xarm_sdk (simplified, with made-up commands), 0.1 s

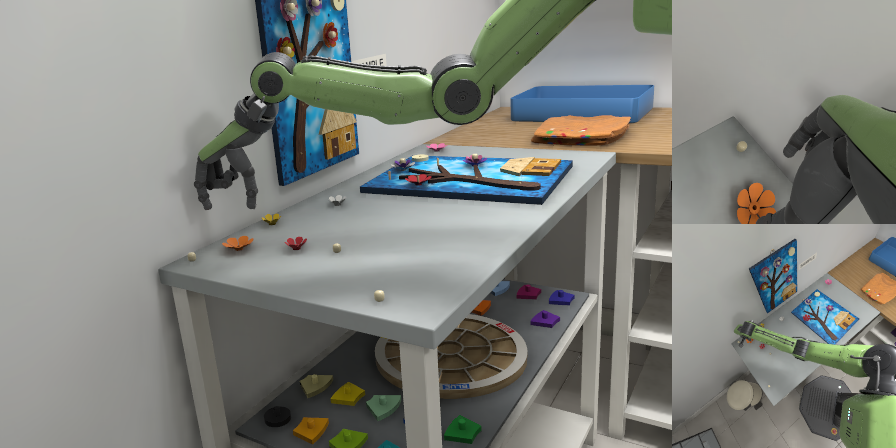R 692 -269 90, -1 0 -100, 96 -28 -1, 43, tips 15 7 124, 15 86 126, 6 44 74, -10 40 66. Base. Camera 503 762 379, 1 -95 -32, -100 2 -10
arm.set_servo_cartesian([692.2, -268.6, 90.0, -179.7, 0.1, 73.5])
arm.set_gripper_position(379)
arm.move_thumb(15.0, 7.2, 124.4)
arm.move_index(15.3, 86.3, 125.7)
arm.move_middle(6.4, 43.6, 74.0)
arm.move_ring(-10.0, 40.2, 65.8)
base.move(0.0, 0.0, 0.0)

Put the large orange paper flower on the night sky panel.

arm.set_servo_cartesian([690.6, -274.4, 72.9, -180.1, 0.3, 73.0])
arm.set_gripper_position(376)
arm.move_thumb(14.9, 7.3, 124.4)
arm.move_index(15.3, 86.5, 125.7)
arm.move_middle(6.4, 43.5, 73.5)
arm.move_ring(-10.0, 40.2, 65.9)
